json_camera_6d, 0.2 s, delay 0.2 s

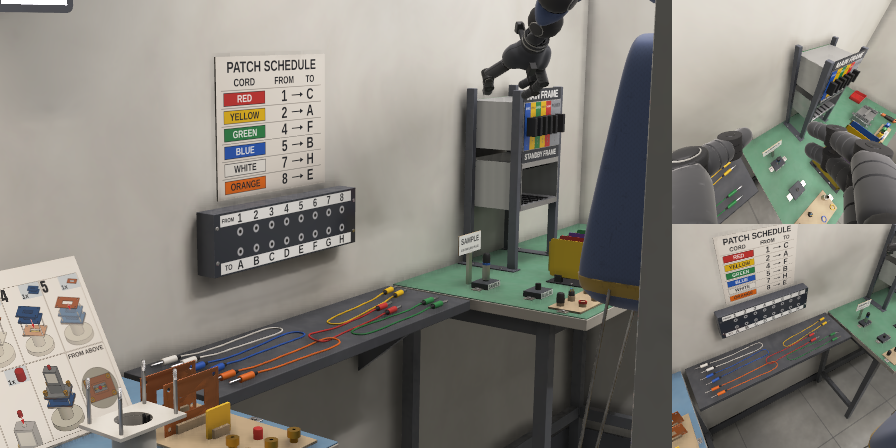R 417 -327 2539, -15 45 88, 98 -5 20, 70, tips 0 -53 177, 15 39 178, -15 39 178. Base. Camera 1481, 0 -98 -18
{"arm": {"position": [0.417, -0.327, 2.539], "rotation": [-0.132, -0.894, 0.428, 0.979, -0.051, 0.196], "gripper": 0.070, "thumb": [0.000, -0.053, 0.177], "index": [0.015, 0.039, 0.178], "middle": [-0.015, 0.039, 0.178]}, "base": [0.000, 0.000, 0.000]}

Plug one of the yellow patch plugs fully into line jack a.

{"arm": {"position": [0.418, -0.327, 2.541], "rotation": [-0.132, -0.895, 0.427, 0.979, -0.052, 0.196], "gripper": 0.036, "thumb": [0.000, -0.035, 0.177], "index": [0.015, 0.021, 0.178], "middle": [-0.015, 0.021, 0.178]}, "base": [0.000, 0.003, 0.000]}
